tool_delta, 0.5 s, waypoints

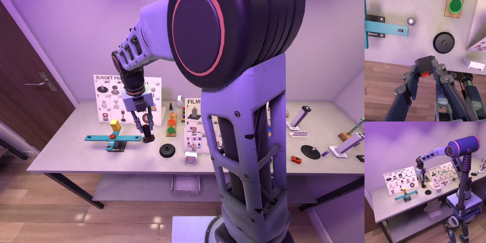R -156 455 413, 0 100 1, 93 0 38, 29. Base. Head 0 46. Camera 695, 0 72 70, 100 0 0

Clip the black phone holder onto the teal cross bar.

R515476500500500505472 B500503500
